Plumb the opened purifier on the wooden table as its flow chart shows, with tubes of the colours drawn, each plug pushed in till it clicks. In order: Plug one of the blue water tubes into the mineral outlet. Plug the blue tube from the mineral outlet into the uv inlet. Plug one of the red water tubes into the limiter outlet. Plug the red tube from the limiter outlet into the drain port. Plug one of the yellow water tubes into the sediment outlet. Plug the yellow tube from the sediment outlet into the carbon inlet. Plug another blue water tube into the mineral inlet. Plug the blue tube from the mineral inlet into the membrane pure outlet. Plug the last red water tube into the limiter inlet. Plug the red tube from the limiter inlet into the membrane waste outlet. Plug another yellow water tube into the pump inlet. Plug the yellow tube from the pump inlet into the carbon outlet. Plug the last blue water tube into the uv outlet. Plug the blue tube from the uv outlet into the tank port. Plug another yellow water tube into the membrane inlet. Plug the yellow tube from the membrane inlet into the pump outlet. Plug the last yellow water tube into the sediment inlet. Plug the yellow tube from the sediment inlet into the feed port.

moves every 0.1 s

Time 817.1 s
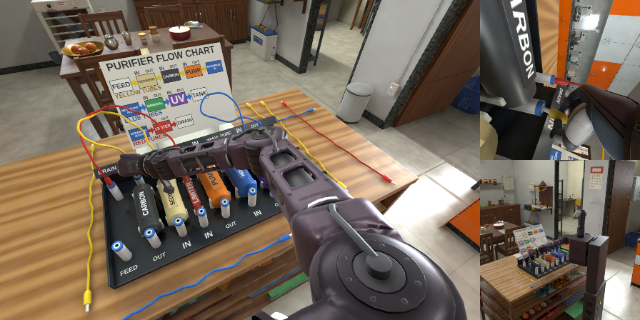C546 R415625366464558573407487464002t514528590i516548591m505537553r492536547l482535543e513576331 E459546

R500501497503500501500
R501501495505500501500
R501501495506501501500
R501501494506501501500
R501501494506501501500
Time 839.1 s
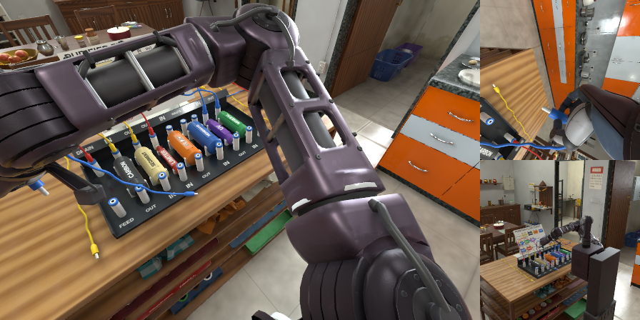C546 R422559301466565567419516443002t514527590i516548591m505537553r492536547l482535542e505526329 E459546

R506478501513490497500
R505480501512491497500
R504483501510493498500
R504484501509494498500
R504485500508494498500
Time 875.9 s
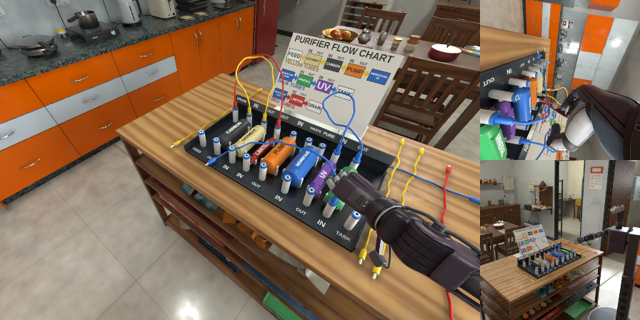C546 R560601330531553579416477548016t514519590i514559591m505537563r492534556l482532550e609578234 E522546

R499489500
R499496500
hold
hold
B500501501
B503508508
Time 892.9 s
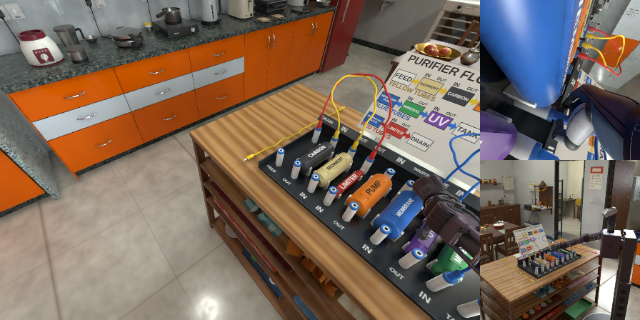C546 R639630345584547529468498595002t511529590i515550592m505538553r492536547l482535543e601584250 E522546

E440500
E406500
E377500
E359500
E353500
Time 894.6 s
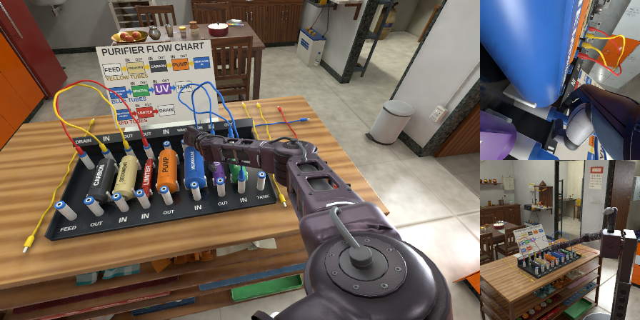C546 R460630407513547587401498516003t512529590i515550592m505538553r492536547l482535543e528584329 E459546

R500498498e501494503
R500497498t506514493i504484488e501494503
R500497498t501505498i501494497e501497501
Rt499499500i500501500
Rt499497500i500504500
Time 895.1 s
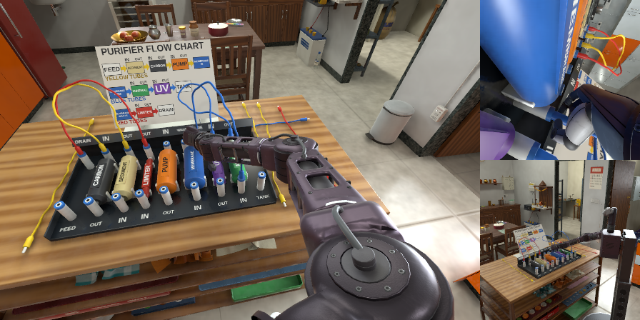C546 R460629406513547587401499516004t513528590i515551592m505538553r492536547l482535543e528582330 E459546

Rt498495501i499506500
Rt500490500i499510499m500499504r500500501l500499503
Rt501493501i499507499m500500505r500498505
Rt502496499m500500505r500500504l501498505
Rm500500505r500499503l500499502
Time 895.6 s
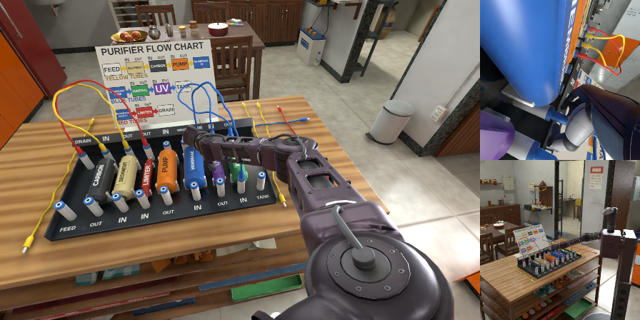C546 R460629407513547587401498516017t513519591i514560591m505538558r492535551l482534547e528582330 E459546

Ri500499500m500499504r500500502l501498503
R500499498m500499504
R499498495r500500502
R499496490l500500501
R498493483r500500502
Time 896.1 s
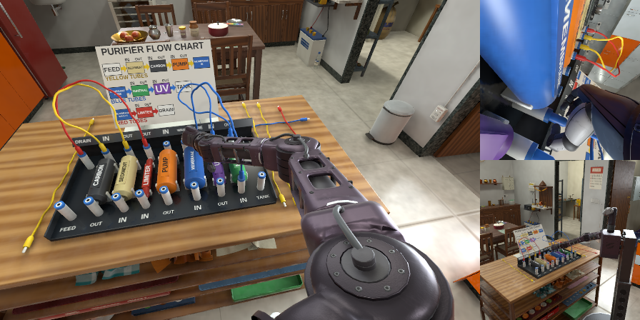C546 R460628404513547587401498516016t514519590i514559591m505536562r492534554l482532549e529582330 E459546

R496490478
R492487477l500501501
R487485479
R479482484
R473480488
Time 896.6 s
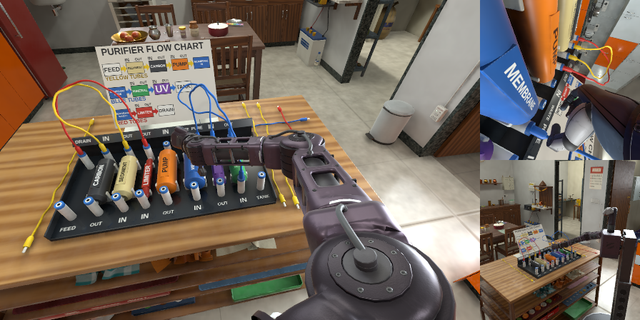C546 R453621395513547587401498516016t514519590i514559591m505536562r492534555l482533550e531580331 E459546

R472476491499499500500
R476471492498499501500
R484461493496498503500
R492453493495496504500
R498446492494495505500e512468508
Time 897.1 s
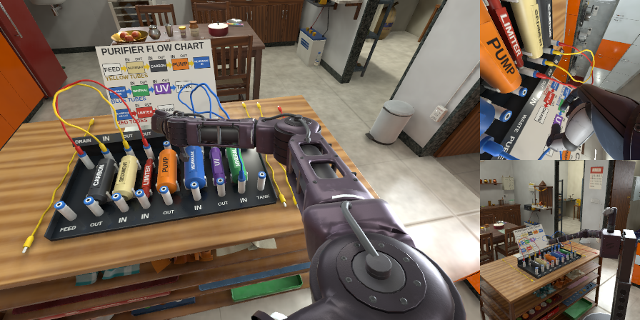C546 R444602391507553585401495512016t514519590i514559591m505536562r492534555l482533550e527572333 E459546

R500444492493495506500
R500444493493495506500
R499444493493495505500
R500447493493495505500
R500450493494496505500
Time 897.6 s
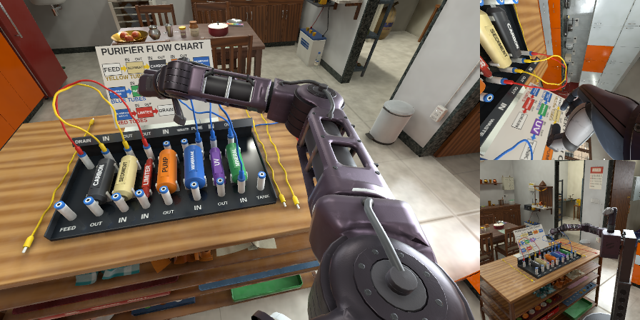C546 R444574388494563578401486504016t514519590i514559591m505536562r492534555l482533550e532556336 E459546

R500461494495497504500
R500475496497498502500
R500488498
hold
R499499499500500501500
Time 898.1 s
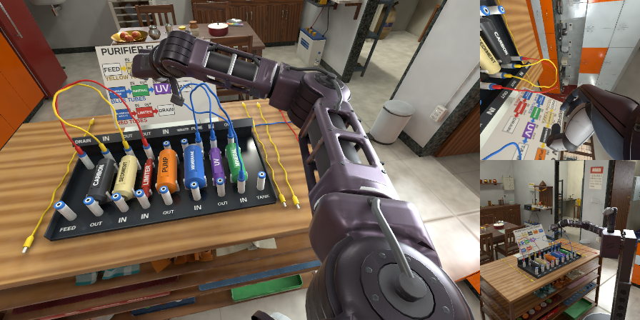C546 R443565387491566575401484502016t514519590i514559591m505536562r492534555l482533550e533551336 E459546

hold
R500499498500500500500
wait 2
B498498502
B493493504
B488488508
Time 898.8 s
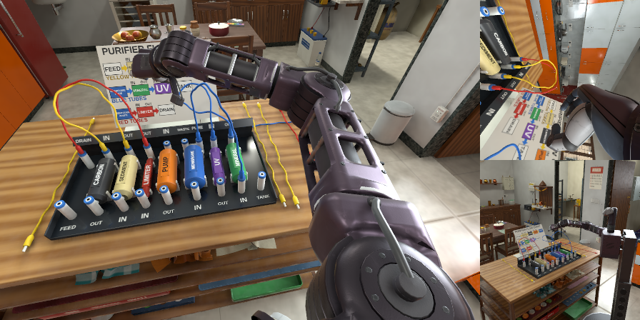C546 R444565386491566575401484502016t514519590i514559591m505536562r492534555l482533550e534551336 E459546

R503499498 B483483511
B478478514
B473473517
B469469520
B465465523
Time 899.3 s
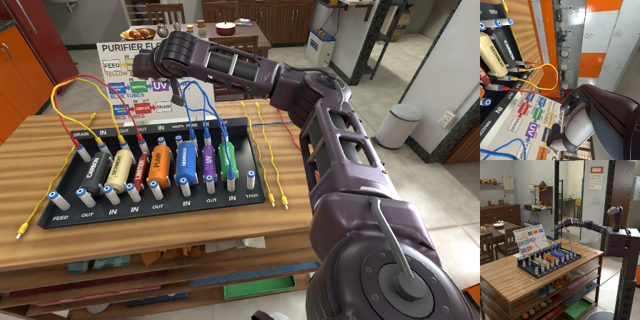C546 R444565386491566575401483502016t514519590i514559591m505536562r492534555l482533550e534551336 E459546

B462461525
B459457528
B456455530
B454453531
B451450532
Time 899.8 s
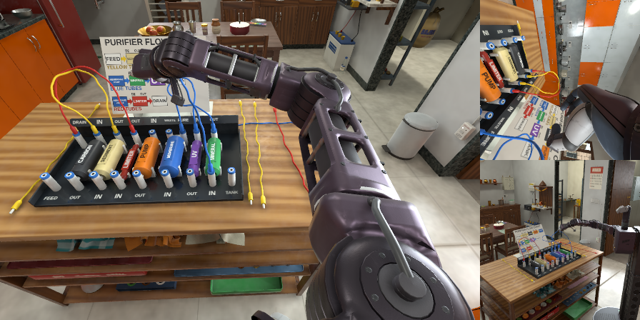C546 R443565387490566575401483502016t514519590i514559591m505536562r492534555l482533550e533551336 E459546

B450448533
B449446534
B448445535
B448446535
B448446535
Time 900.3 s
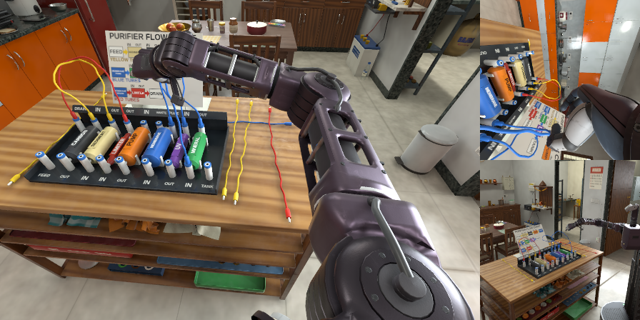C546 R443565387490566575401483502016t514519590i514559591m505536562r492534555l482533550e533551336 E459546

B450448534
B450448533
B451450532
B453452531
B457456529
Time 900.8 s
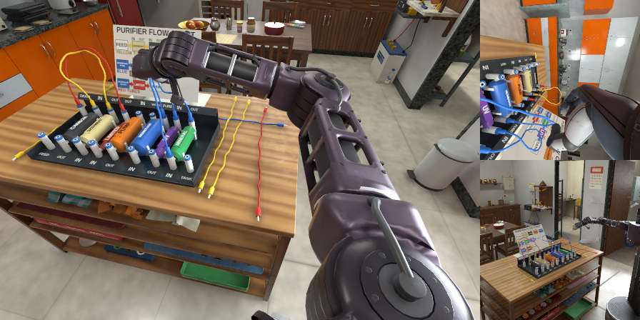C546 R443565387490566575401483502016t514519590i514559591m505536562r492534555l482533550e532551336 E459546

B460458527
B463461525
B467466522
B470470520
B475475517
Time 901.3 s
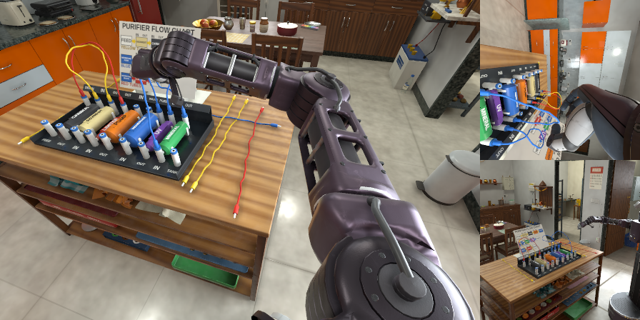C546 R443565386490566575401483502016t514519590i514559591m505536562r492534555l482533550e532551336 E459546

B479479514
B484484510
B489489507
B494495504
hold
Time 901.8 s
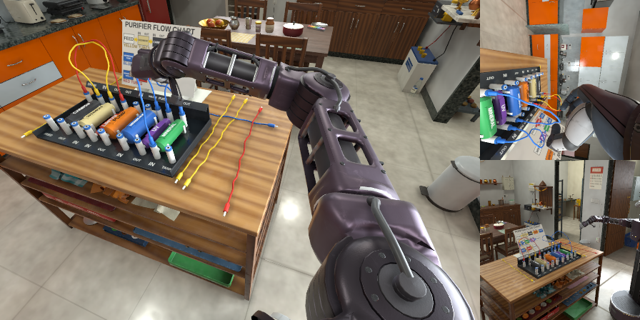C546 R443565386490566575401483502016t514519590i514559591m505536562r492534555l482533550e532551336 E459546

hold
hold
hold
hold
hold
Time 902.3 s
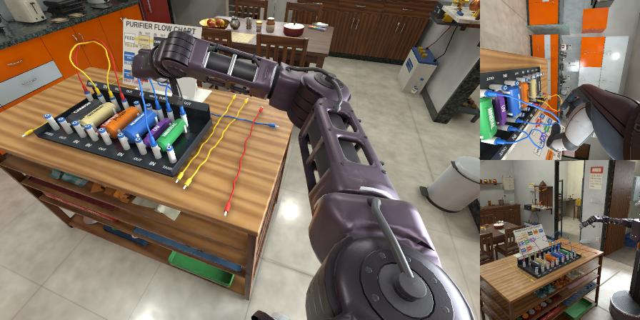C546 R443565386490566575401483502016t514519590i514559591m505536562r492534555l482533550e533551336 E459546

hold
hold
R501501498499500500500
R504508498496501500500
R511522497489502499500e506511499
R519537494481503499500e512518498
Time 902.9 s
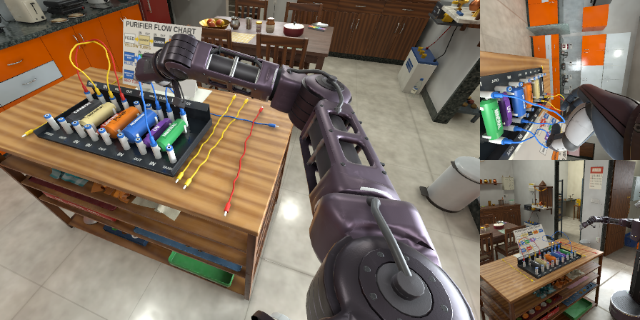C546 R445570386492571570401484505016t514519590i514559591m505536562r492534555l482533550e534553336 E459546

R527549489474504499500e518524496
R534556483469505498500e521527494
R540558476464504498500e524527492
R544555470462504498500e528526489
R546547465462503499500e530523487
